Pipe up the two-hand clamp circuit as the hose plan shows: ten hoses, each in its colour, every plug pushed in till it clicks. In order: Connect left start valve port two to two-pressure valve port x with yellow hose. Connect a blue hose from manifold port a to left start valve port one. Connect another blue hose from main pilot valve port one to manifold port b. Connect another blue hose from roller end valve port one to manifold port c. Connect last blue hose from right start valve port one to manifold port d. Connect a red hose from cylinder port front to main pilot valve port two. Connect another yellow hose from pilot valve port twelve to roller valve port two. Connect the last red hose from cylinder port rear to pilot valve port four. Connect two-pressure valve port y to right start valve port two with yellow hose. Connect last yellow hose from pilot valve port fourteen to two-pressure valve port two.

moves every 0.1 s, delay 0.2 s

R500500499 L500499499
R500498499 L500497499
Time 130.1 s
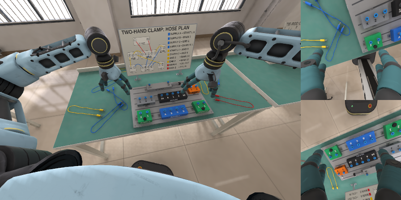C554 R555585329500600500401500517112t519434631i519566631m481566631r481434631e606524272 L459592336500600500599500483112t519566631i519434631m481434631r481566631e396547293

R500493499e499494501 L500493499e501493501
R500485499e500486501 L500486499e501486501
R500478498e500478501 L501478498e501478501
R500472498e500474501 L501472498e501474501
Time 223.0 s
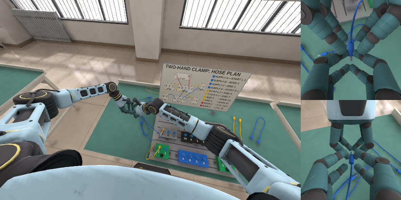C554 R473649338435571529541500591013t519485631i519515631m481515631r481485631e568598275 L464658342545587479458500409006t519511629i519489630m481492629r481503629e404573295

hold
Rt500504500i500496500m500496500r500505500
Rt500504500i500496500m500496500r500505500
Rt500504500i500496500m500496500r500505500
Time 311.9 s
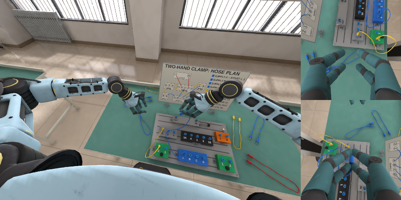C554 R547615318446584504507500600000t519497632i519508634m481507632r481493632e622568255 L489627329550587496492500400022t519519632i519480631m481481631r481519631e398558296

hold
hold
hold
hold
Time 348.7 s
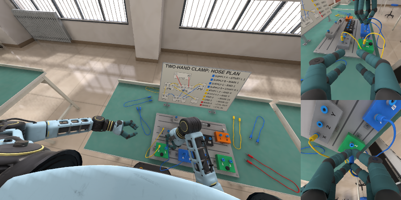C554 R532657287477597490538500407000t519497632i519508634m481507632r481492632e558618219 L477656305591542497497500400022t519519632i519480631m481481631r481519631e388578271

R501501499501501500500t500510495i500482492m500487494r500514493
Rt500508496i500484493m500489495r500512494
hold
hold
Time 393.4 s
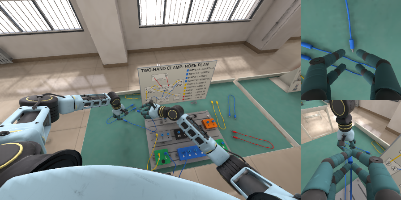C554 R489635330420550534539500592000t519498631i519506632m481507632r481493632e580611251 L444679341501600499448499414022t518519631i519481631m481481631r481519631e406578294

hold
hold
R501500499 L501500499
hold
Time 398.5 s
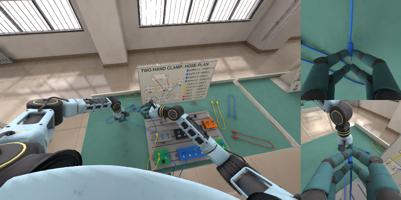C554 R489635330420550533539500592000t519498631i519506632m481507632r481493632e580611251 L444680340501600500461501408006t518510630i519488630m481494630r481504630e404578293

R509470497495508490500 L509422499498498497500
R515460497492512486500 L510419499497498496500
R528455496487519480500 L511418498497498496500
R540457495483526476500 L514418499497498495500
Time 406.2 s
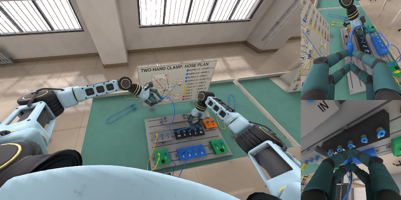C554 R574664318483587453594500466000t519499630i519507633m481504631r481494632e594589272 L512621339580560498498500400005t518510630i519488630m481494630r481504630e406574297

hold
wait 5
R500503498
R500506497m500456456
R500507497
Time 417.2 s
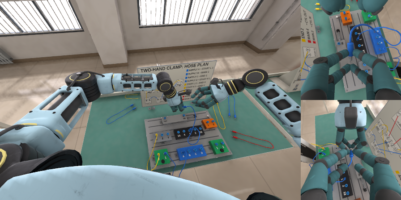C554 R560603327429571506508500600014t519485631i519515631m481516631r481485631e621574251 L543622328550587497492500400005t519510630i519489630m481494630r481504630e441566313

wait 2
R493507499500498499500
R487515500500497498500
R483521500500496498500
R481522501500497498500
R484520500500498499500
R488515500
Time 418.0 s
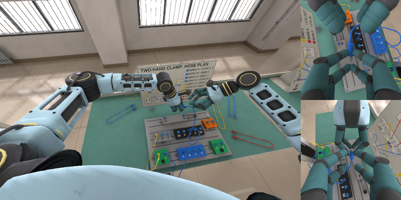C554 R556609327430572503504500600014t519485631i519515631m481516631r481485631e618577253 L543622328550587497492500400005t519510630i519489630m481494630r481504630e441566313

R493509499
hold
hold
Rt500505500i500494500m500495500r500505500
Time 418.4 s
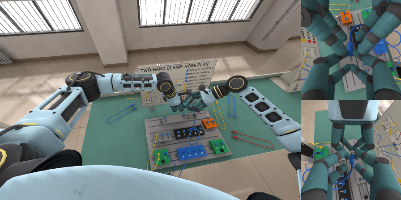C554 R552614327431572502503500600014t519485631i519515631m481516631r481485631e617579254 L543622328550587497492500400005t519510630i519489630m481494630r481504630e441566313

hold
Rt500505500i500494500m500495500r500506500
Rt500505500i500494500m500495500r500506500
Rt500505500i500494500m500495500r500506500
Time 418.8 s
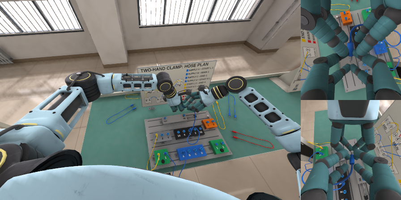C554 R552614327431572502503500600005t519490631i519510631m481512631r481489631e617579254 L543622328550587497492500400005t519510630i519489630m481494630r481504630e441566313

Rt500505500i500494500m500495500r500506500
Rt500505500i500494500m500494500r500506500
Rt500506499i500493499m500492499r500507499
Rt500506497i500491496m500491496r500509496
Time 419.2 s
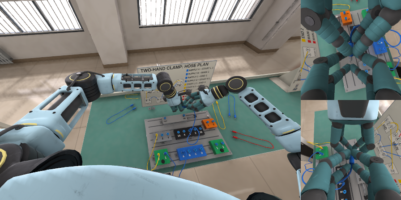C554 R552614327431572502503500600000t519494632i519506633m481510633r481493633e617579254 L543622328550587497492500400005t519510630i519489630m481494630r481504630e441566313

Rt500517491i500474485m500474485r500526485
Rt500528482i500460468m500459469r500541468
Rt500534473i500453452m500451453r500548452
Rm500451454
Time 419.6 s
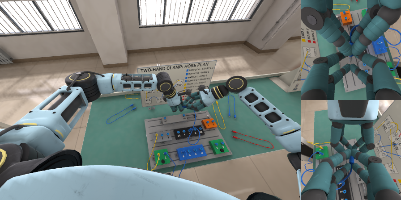C554 R552614327431572502503500600000t519496631i519505633m481509633r481494632e617579254 L543622328550587497492500400005t519510630i519489630m481494630r481504630e441566313

Rr500547453
R498500499t500532475m500452454
hold
hold
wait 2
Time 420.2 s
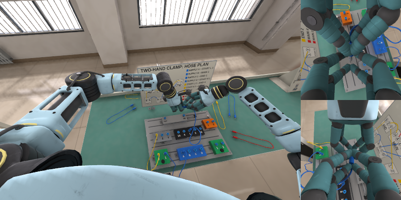C554 R552614327431572502503500600000t519497630i519506633m481509632r481495632e617579254 L543622328550587497492500400005t519510630i519489630m481494630r481504630e441566313

hold
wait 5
Lt499485493i501522488m500523486r500477486
Lt500493498i500511496m500511495r500489495
Lt500501500i500499500m500499500r500501500
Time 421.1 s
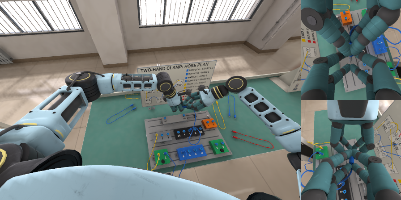C554 R552614327431572502503500600000t519497630i519506633m481509632r481495632e617579254 L543622328550587497492500400005t519510630i519489630m481494630r481504630e441566313

Lt501503500i500497500m500497500r500503500
Lt500504500i500496500m500496500r500504500
Lt500507500i500492500m500491500r500511500
Lt500507500i500494501m500491500r500511500
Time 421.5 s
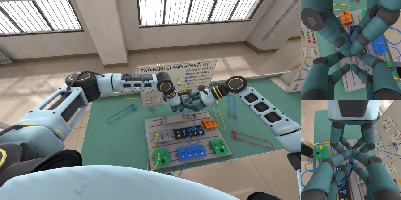C554 R552614327431572502503500600000t519497630i519506633m481509632r481495632e617579254 L543622328550587497492500400010t519513631i519487630m481491630r481507631e441566313

Li500497501
Lt500501500m500495500r500505500
L494496499
L486491500e488493501
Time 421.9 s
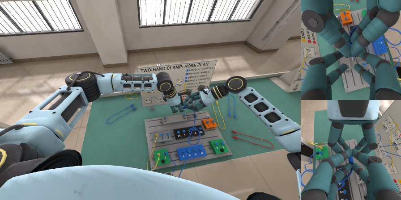C554 R552614327431572502503500600000t519497630i519506633m481509632r481495632e617579254 L543622328550587497492500400023t519520631i519481631m481483630r481517631e441566313

L474492498499502495500e469498497
L463499495498506489500e452508490
R498500497500503498500 L454511491497509482500e440521480
R498502494500508495500 L450523488496512477500
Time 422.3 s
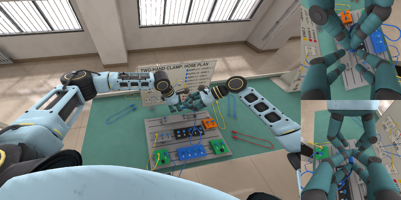C554 R552614327431572502503500600000t519497630i519506633m481509632r481495632e616579254 L535620327554584495490500401022t519519631i519481631m481481631r481518631e431566311

R499506489499517491500 L451529487495512475500
R500510485497525487500 L456530487494511476500
R501513481494532483500 L465525490495509480500
R502515478492537481500 L475519493496506485500
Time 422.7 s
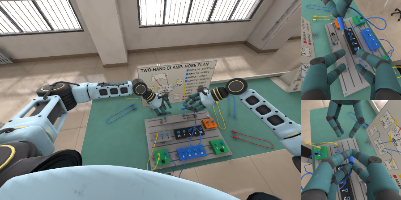C554 R552616325437577511517500599000t519497630i519506633m481509632r481495632e621577249 L521627323572567483478500403022t519519631i519481631m481481631r481518631e412577299

R503517478489541481500t500530477i500454455m500455458r500544457 L485511496497504491500
R504518479487543482500t500527481i500457462m500458465r500541464e496502508 L492506497
R505518479485544484500t500526483i500459466m500460469r500539468
R507518479483544486500t500526482i500458465m500460467r500540466
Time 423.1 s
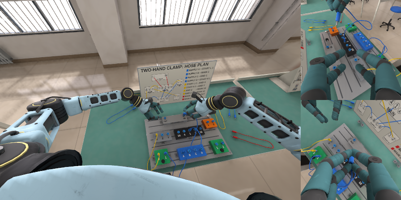C554 R554623318470592524565501576000t519497630i519506633m481507632r481496632e622576247 L513633321581553475470500405022t519519631i519481631m481481631r481518631e407583294

R509520477481544489500t500527481i500457463m500459466r500541465
R510521475480544492500t500528480i500457462m500458464r500541463
R511522473480545495500i500456461m500457464r500542463 L500499499
R512523472480545497500t500529479i500456459m500457462r500542461
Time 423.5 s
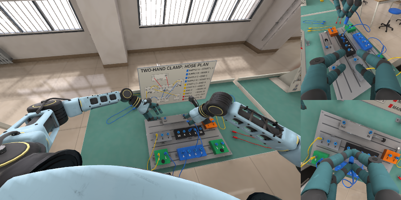C554 R557629311493599515593501537000t519497630i519506633m481507632r481496632e618580251 L513634321581553475470500405022t519519631i519481631m481481631r481518631e407583293

R513525469481545500500t500529478i500455458m500456461r500543460
R514526468483545502500t500530478i500454457m500456460r500543459e505503483
R515529465484545505500t500531477i500454456m500455459r500544458
R515532464485545506500t500531476i500453454m500455457r500544456
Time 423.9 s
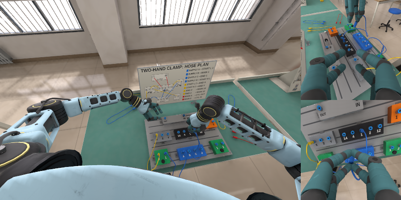C554 R562638300498600493598501482000t519497630i519506633m481507632r481496632e618584248 L513634321581553475470500405022t519519631i519481631m481481631r481518631e408583293

R513537467488539507500i500453453m500454456r500545455
R510541472491531506500t500532475i500453452m500454455r500545454e504504470
R507539479495521505500e499509476
R504532485497512503500e497510484
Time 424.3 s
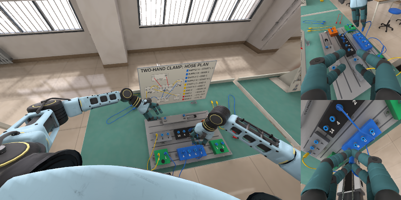C554 R567653287481596481573500431000t519497630i519506633m481507632r481496632e621583237 L512634321581553475470500405022t519519631i519481631m481481631r481518631e407583293

R502521492499506502500
hold
hold
hold
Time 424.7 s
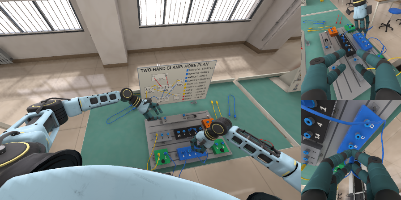C554 R568661284476595480564500423000t519497630i519506633m481507632r481496632e620585233 L513633321581553475470500405022t519519631i519481631m481481631r481518631e407583294

hold
hold
hold
R501499499 L500500498
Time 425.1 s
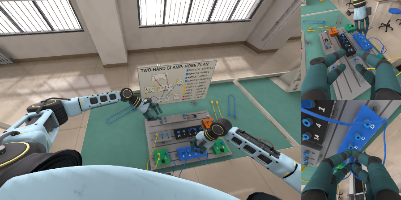C554 R568661284476595480564500423000t519497630i519506633m481507632r481496632e620585232 L513633321581553475470500405022t519519631i519481631m481481631r481518631e407583293

hold
hold
L500499499
hold
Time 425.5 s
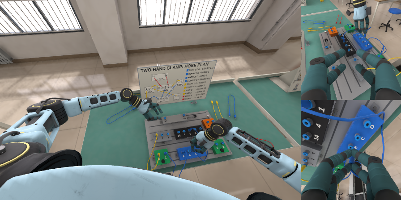C554 R569661284476595480564500423000t519497630i519506633m481507632r481496632e620585232 L513634321581553475470500405022t519519631i519481631m481481631r481518631e407583293

hold
hold
hold
hold
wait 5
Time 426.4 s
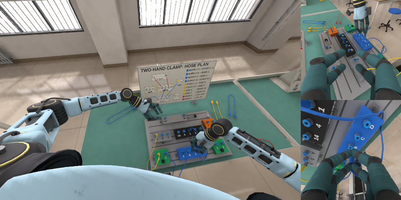C554 R569661284476595480564500423000t519497630i519506633m481507632r481496632e620585232 L513633321581553475470500405022t519519631i519481631m481481631r481518631e407583293

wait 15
R499500499
R498504501501500498500
R496507503e492512501
R495509504502500497500e490514501
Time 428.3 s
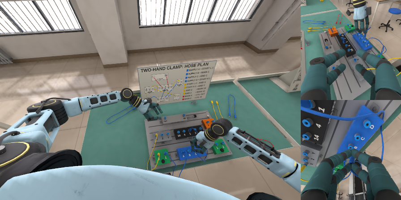C554 R569662284476595481564500423000t519497630i519506633m481507632r481496632e620585233 L513633321581553475470500405022t519519631i519481631m481481631r481518631e407583294

R495509504e491513500
R497508502502500498500
R499507501
R500506499
